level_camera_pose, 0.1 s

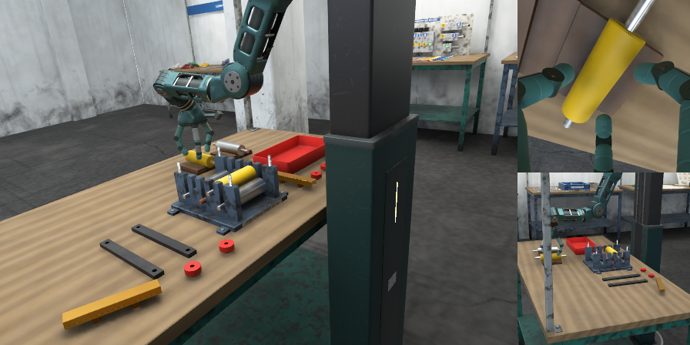R -237 351 1156, -2 100 2, -69 0 -72, 65, tips 0 -40 153, 36 21 153, -36 21 153. Base. Camera 411, -3 36 93, 100 9 0
R441588539498600502431500428065t500500500i500500500m500500500 B500500500

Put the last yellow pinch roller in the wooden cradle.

R443580535499600501437500422066m499501500
